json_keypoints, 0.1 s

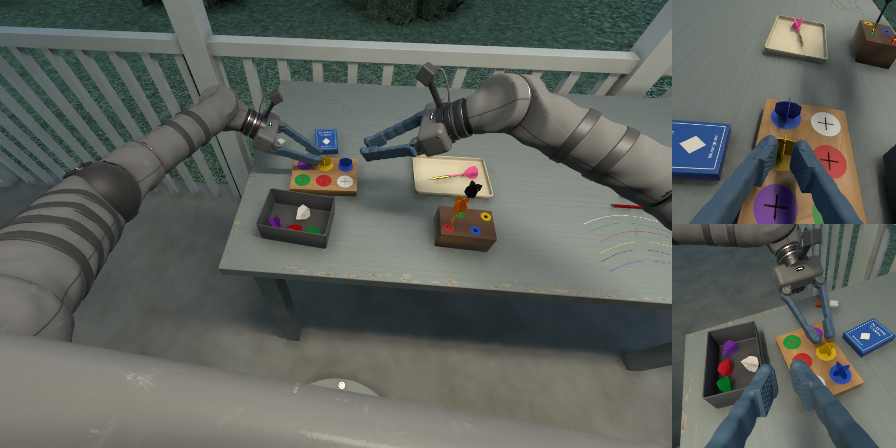R 573 14 191, 14 80 -59, 99 -15 3, 14. L 676 155 56, 9 -84 -54, -99 -11 0, 14. Camera 91 11 615, 56 9 -83, 15 -99 0
{"right": {"points": [555.3, -81.9, 261.6, 555.8, 16.4, 190.8, 589.4, 11.2, 191.9]}, "left": {"points": [665.5, 255.1, 120.9, 659.5, 153.1, 55.7, 693.3, 156.8, 55.8]}}

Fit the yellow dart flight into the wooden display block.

{"right": {"points": [555.4, -81.8, 261.4, 555.9, 16.5, 190.5, 589.5, 11.2, 191.6]}, "left": {"points": [663.3, 275.2, 158.9, 645.5, 171.4, 94.6, 703.1, 177.5, 94.8]}}
